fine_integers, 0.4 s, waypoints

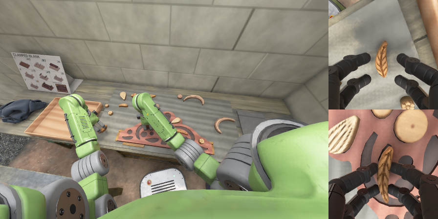R 433 17 74, 0 0 -100, -99 12 0, 13, tips 19 -13 147, 18 16 147, -18 12 146, -18 -12 146. L 496 338 69, 0 0 -100, 75 67 0, 37, tips 19 27 147, 18 -26 146, -18 -27 146, -18 26 146. Base. Camera 103 -14 729, 55 -12 -83, -21 -98 0
43345,1667,7378,-20762,23540,-54,1345,1860,-1318,14708,1842,1627,14712,-1842,1242,14624,-1842,-1217,14610,49626,33789,6887,12807,28644,5,3699,1861,2670,14688,1842,-2630,14645,-1842,-2650,14644,-1842,2627,14647,0,0,0

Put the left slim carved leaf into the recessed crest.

43408,1741,5857,-20873,23459,-53,0,1848,87,14100,1842,-415,13907,-1842,-356,13889,-1842,349,13903,49607,33519,4663,12806,28645,1,2919,1861,2226,14571,1842,-2153,14535,-1842,-2168,14530,-1842,2151,14538,4,19,-1
